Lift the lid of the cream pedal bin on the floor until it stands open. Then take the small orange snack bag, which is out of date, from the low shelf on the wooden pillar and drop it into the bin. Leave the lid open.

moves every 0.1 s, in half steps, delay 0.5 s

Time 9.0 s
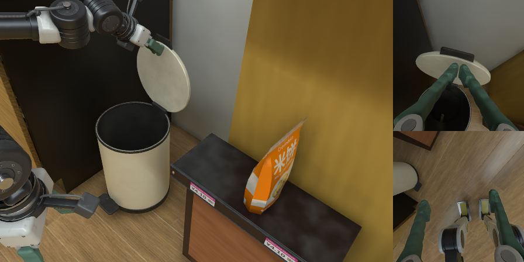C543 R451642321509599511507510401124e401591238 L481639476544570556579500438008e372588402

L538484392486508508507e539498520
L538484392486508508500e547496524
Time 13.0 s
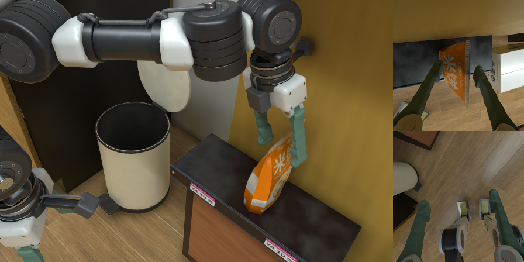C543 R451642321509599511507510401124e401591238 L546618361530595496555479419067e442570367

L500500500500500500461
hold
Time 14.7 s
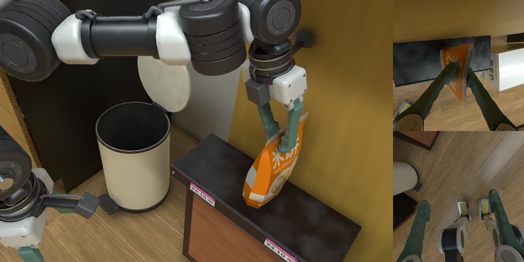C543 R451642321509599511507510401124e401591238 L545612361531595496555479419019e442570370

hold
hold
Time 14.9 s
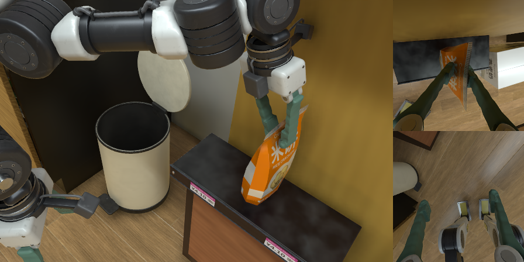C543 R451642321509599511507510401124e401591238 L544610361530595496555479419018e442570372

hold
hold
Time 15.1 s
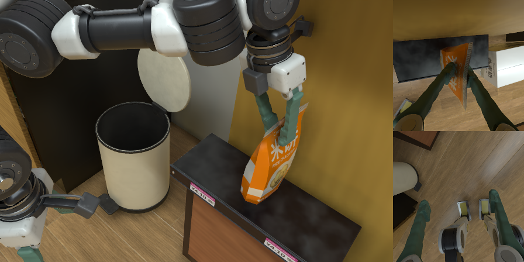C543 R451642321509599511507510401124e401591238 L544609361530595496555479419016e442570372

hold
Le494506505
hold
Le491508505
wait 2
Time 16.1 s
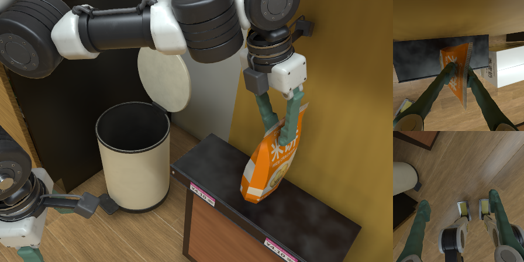C543 R451642321509599511507510401124e401591238 L544609361530595496555479419016e441571373

hold
L489500509500496500500
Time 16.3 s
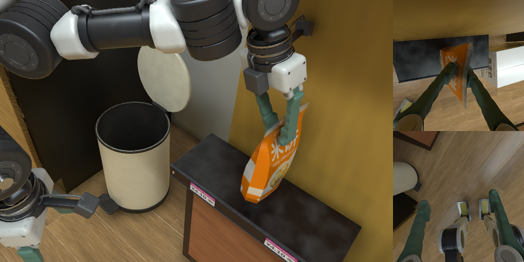C543 R451642321509599511507510401124e401591238 L544609361530595496555479419016e440572373

L474502522500492500500
L453504544500484500500e456530522
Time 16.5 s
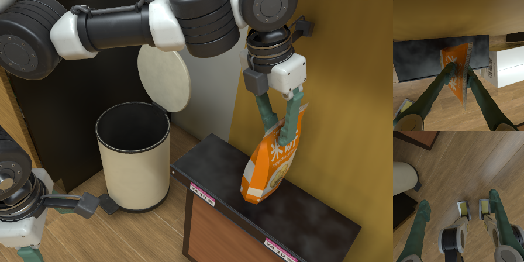C543 R451642321509599511507510401124e401591238 L544609361530595496555479419016e440572373

L434506559500478500500e438538525
L415508579500472500500
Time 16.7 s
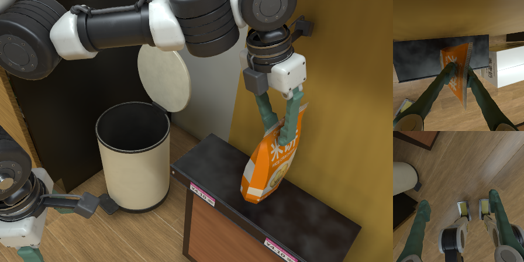C543 R451642321509599511507510401124e401591238 L544609361530595496555479419016e440572373

L410510583500470500500
L417506575500472500500
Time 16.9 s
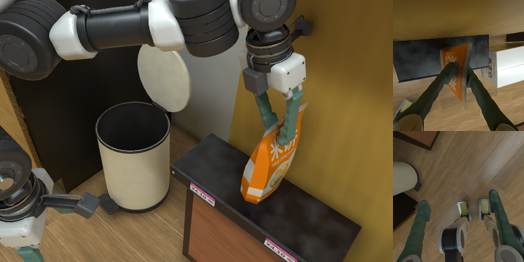C543 R451642321509599511507510401124e401591238 L542609362530595497557479420016e438574375

L415508574500472503500
L415508574500472503500
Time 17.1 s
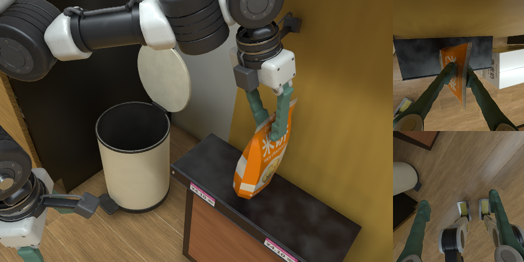C543 R451642321509599511507510401124e401591239 L538609366530595498560479423016e432577377

L415508576501472502500
L415510576501472502500
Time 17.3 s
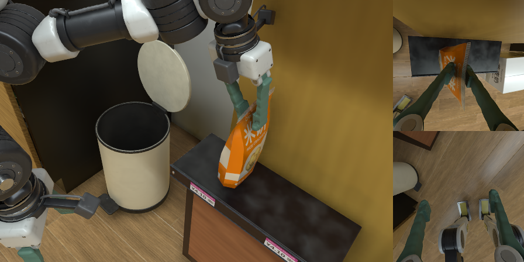C543 R451642321509599511507510401124e401591238 L528610375531595502568479430016e423582381

L418512577500470500500
L419514576500470500500e430510521
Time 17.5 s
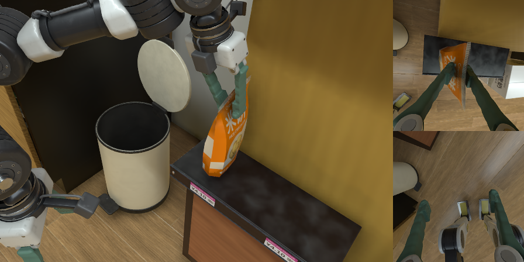C543 R451642321509599511507510401124e401591239 L519611383531595505575479438016e415585385

L421518577501472502500e431508516
L423522577500472503500
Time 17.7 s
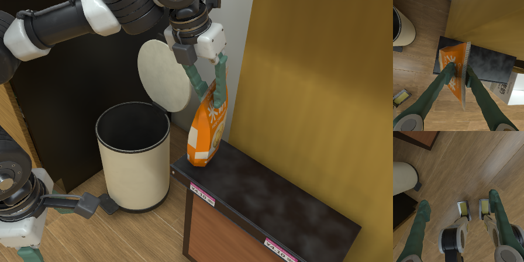C543 R451642321509599511507510401124e401591239 L510612391530595508581479446016e408588389

L425526579501470502500
L426532578501470502500
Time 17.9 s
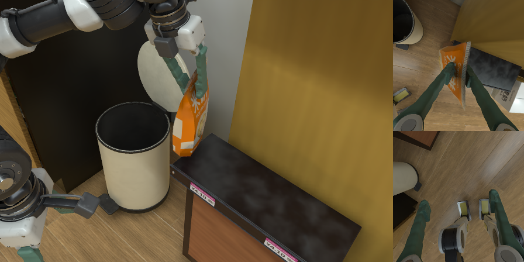C543 R451642321509599511507510401124e401591239 L501613399529595511587479455016e399589393

L427538579501470502500
L435544579501470502500
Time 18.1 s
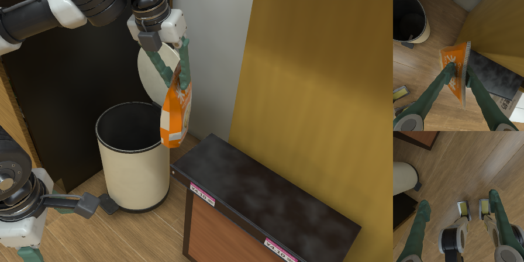C543 R451642321509599511507510401124e401591238 L492614407528595514591478465016e392590394

L439550578501470502500
L446558577500470500500
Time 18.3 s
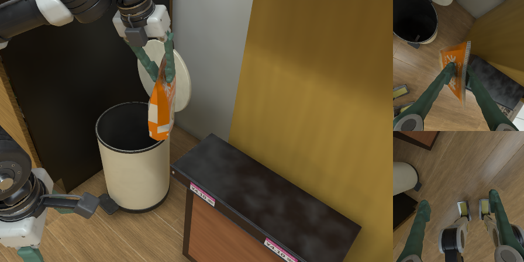C543 R451642321509599511507510401124e401591238 L484617416526595516594479474016e384590395

L451566577502470499500
L457572574503472500500
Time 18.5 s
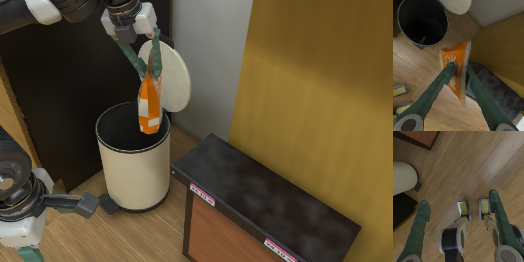C543 R451642321509599511507510401124e401591238 L476621424524595519597479485016e378590395

L461576571503474500500
L467580561503476500500
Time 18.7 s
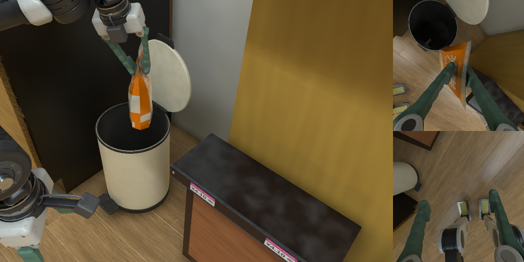C543 R451642321509599511507510401124e401591238 L469626432521595521598479496016e373590394

L473584554503480500500e506500498
L480590543500484500500e508500507
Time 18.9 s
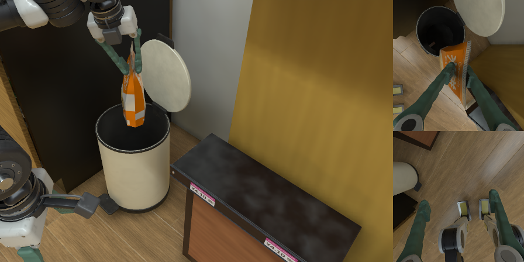C543 R451642321509599511507510401124e401591238 L464632441519595523598479507016e371590392

L489592531500488500500e510500510
L495592519e515500509
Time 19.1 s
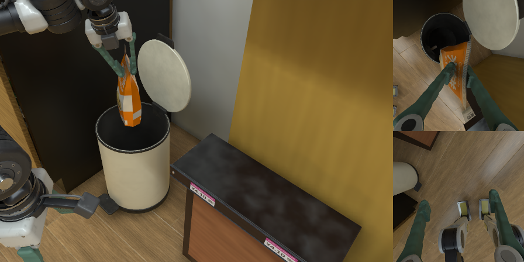C543 R451642321509599511507510401124e401591238 L459640449516595525596479517016e371590391

L501592512502498499500
L503590508502498499500
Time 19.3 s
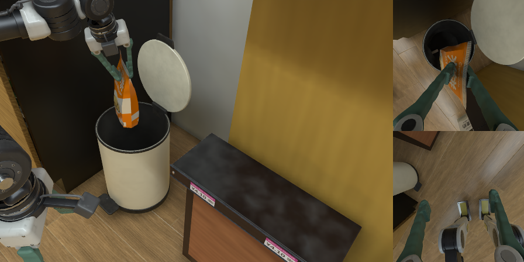C543 R451642321509599511507510401124e401591238 L456649455514595527595479525016e372590390

L505584504
L503564500
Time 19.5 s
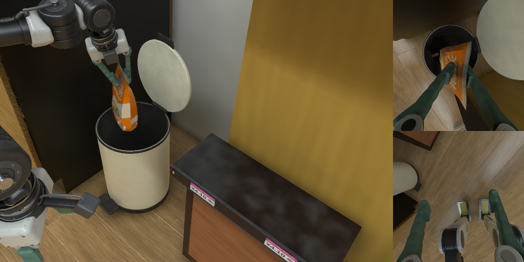C543 R451642321509599511507510401124e401591238 L453659460512595527593480530016e373590391

L504542499
L502520499
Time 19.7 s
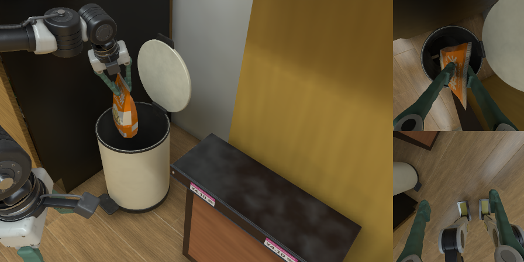C543 R451642321509599511507510401124e401591238 L453669461511595528593480532016e375590392

hold
hold
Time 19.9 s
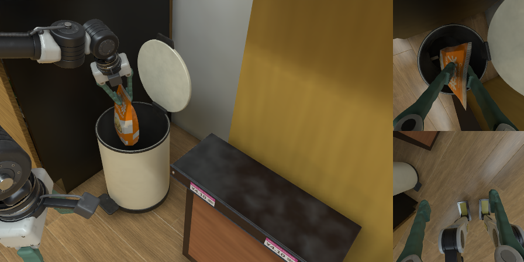C543 R451642321509599511507510401124e401591238 L453678462511595528592480533016e379590393

L500500500500500500539
hold
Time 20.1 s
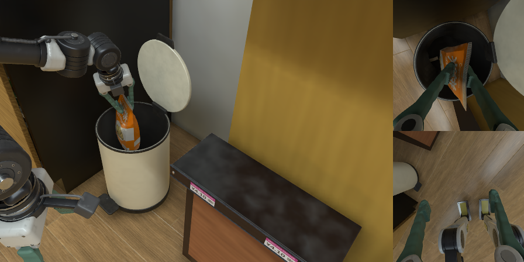C543 R451642321509599511507510401124e401591238 L454685462511595528592479533016e381590393

hold
hold
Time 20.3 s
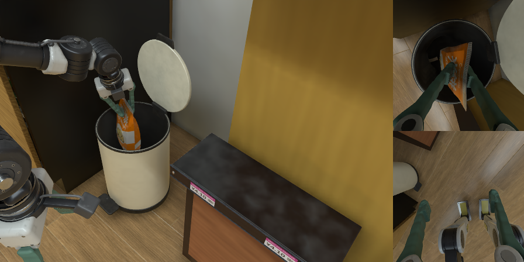C543 R451642321509599511507510401124e401591238 L454686462511595529592479532016e381590393

hold
hold
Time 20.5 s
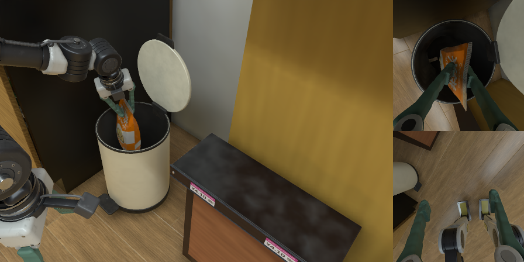C543 R451642321509599511507510401124e401591238 L454686462511595529592479532016e381590393

L499498498500500500517
L497490492
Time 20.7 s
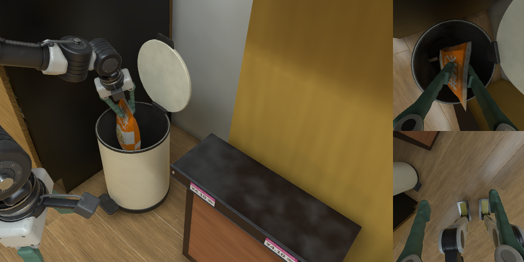C543 R451642321509599511507510401124e401591238 L454686462511595529592479532030e381590393

L492478486500500500518
L484460477e459500486
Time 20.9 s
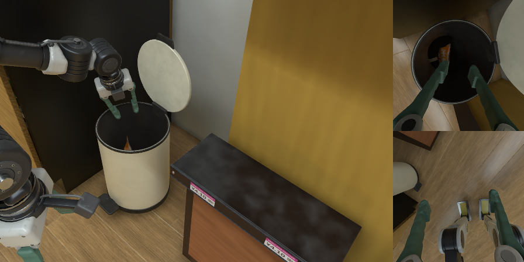C543 R451642321509599511507510401124e401591238 L454686462511595529592479532056e381590393

L477444467500500500510e439498487
L471430459e431494486
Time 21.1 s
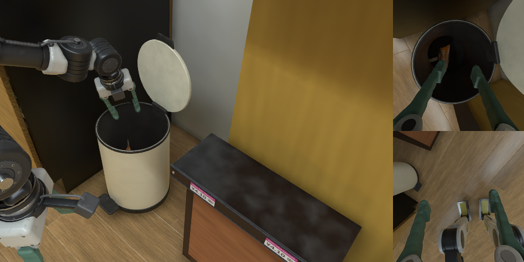C543 R451642321509599511507510401124e401591238 L454686462511595529592479532063e381590393

L470424455500500500509e432492482
L470428455e441490483
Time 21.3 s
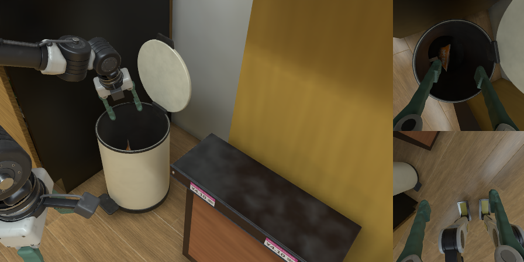C543 R451642321509599511507510401124e401591238 L453684461511595529592479532080e379591392

L474436460498500501503e450490488
L481452472e464492495
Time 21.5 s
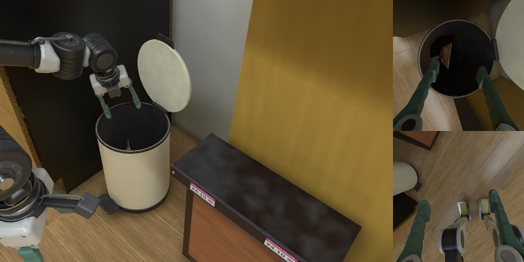C543 R451642321509599511507510401124e401591238 L451678457512595529592479532088e373590391

L486470483e477494500
L494488492
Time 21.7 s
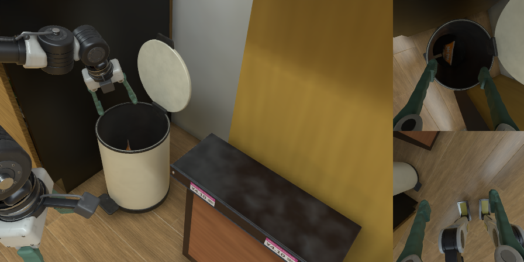C543 R451642321509599511507510401124e401591238 L448670453512595529592479532097e365590389

hold
hold
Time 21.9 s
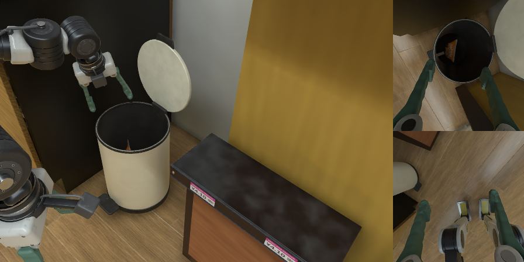C543 R451642321509599511507510401124e401591239 L445663448512595529592479532100e360588387

L500500500
hold
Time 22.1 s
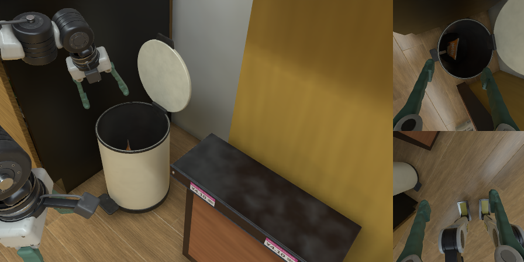C543 R451642321509599511507510401124e401591238 L443659446512595529592479532100e357588387

hold
hold
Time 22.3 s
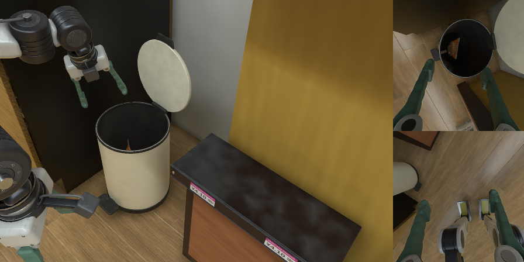C543 R451642321509599511507510401124e401591238 L443659446511595528592479532100e357588387

hold
hold
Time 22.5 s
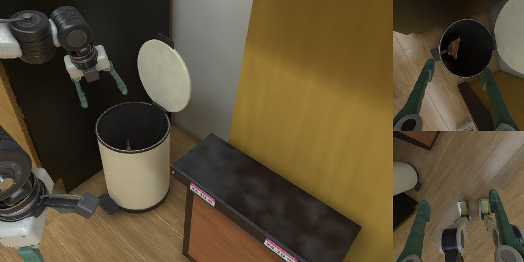C543 R451642321509599511507510401124e401591238 L443659446511595528592479532100e357588387

hold
hold
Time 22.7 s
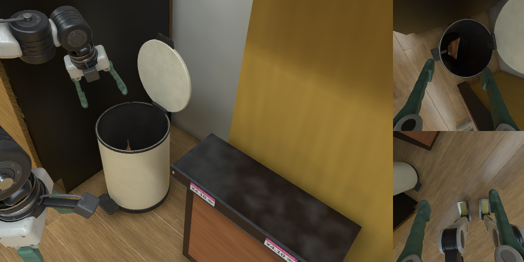C543 R451642321509599511507510401124e401591238 L443659446511595528592479532100e357588387

hold
hold
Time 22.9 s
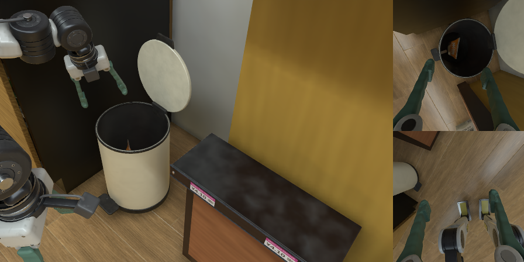C543 R451642321509599511507510401124e401591238 L443659446511595528592479532100e357588387

done
